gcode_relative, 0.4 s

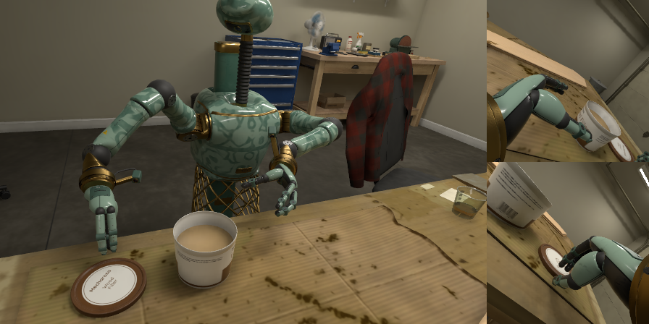R 505 -431 36, 52 0 -85, 85 0 52, 18, tips 13 16 105, 18 44 105, 3 47 106. L 529 -145 111, 31 -94 -17, -95 -31 0, 81, tips 12 10 103, 18 -89 104, 3 -89 105. Camera 974 -399 433, -81 38 -44, 38 92 9

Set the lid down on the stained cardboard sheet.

T1 G91 G1 X-19.7 Y0.2 Z61.7 A0.0 B0.0 C0.0 S50.5
T1 M100 (thumb) -0.2 -10.5 -0.8
T1 M100 (index) -1.0 24.3 0.0
T1 M100 (middle) 0.0 21.3 -1.6
T2 G91 G1 X-0.8 Y0.0 Z0.4
